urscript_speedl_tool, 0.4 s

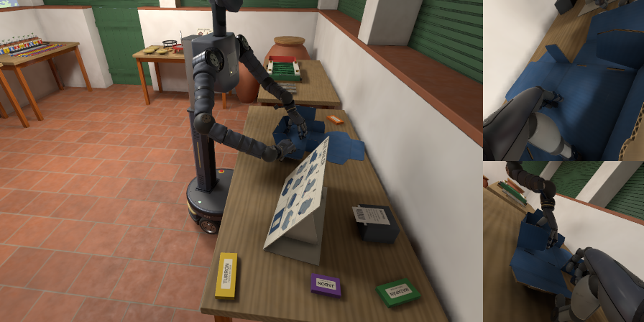R 232 733 1118, 35 83 44, 51 -56 66, 27, tips 16 17 106, 16 77 107, 7 43 74, -10 40 66, -21 39 59. L 323 764 1381, 2 100 -1, -60 2 80, 93, tips 13 7 124, 21 -103 125, 3 -99 125, -12 -104 122, -28 -103 103. Base. Camera 780, 0 57 82, 100 0 0

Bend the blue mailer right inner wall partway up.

speedl(in_tool([0.022, 0.112, 0.018, 0.32, -0.01, 0.00]), a=5) # right
rq_move(186) # right
set_thumb([0.002, 0.002, -0.001]) # right
set_index([0.000, 0.000, 0.000]) # right
set_middle([0.000, 0.000, 0.000]) # right
set_ring([0.000, 0.000, 0.000]) # right
set_little([0.000, 0.000, 0.000]) # right
speedl(in_tool([0.000, 0.000, 0.000, 0.00, 0.00, 0.00]), a=5) # left
rq_move(1) # left
set_thumb([0.000, 0.000, 0.000]) # left
set_index([0.000, 0.000, 0.000]) # left
set_middle([0.000, 0.000, 0.000]) # left
set_ring([0.000, 0.000, 0.000]) # left
set_little([0.000, 0.000, 0.000]) # left
set_base([0.000, 0.000, 0.000])
